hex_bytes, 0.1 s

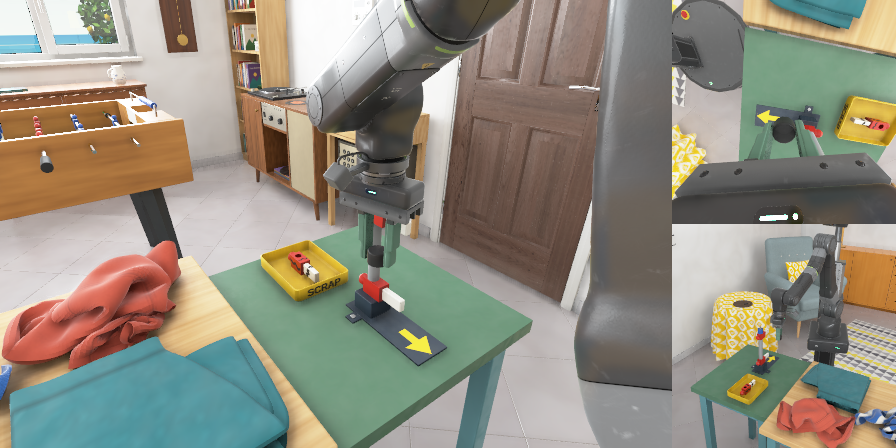R 61 307 519, 0 100 0, -77 -1 63, 31. Base. Camera 493, 0 44 90, 100 1 0

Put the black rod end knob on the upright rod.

7728406B08097F8633FFF800800800
